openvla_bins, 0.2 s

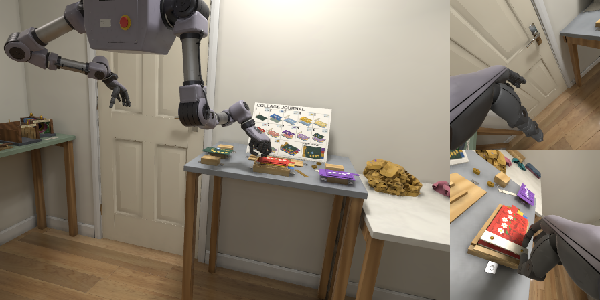R 152 31 1304, -7 97 23, 90 16 -41, 6, tips 15 31 109, 22 57 110, 5 45 62, -12 42 56, -28 40 51. L -549 -233 1546, -7 97 24, -42 19 -89, 96, tips 15 12 123, 26 -105 124, 5 -106 125, -16 -106 122, -40 -102 103. Base. Camera 400, 7 -97 -24

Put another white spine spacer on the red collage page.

128 132 129 128 128 128 0 128 128 128 128 128 128 128 128 128 128 128 128 128 128 128 128 128 128 128 128 128 255 128 128 128 128 128 128 128 128 128 128 128 128 128 128 128 128 128 128
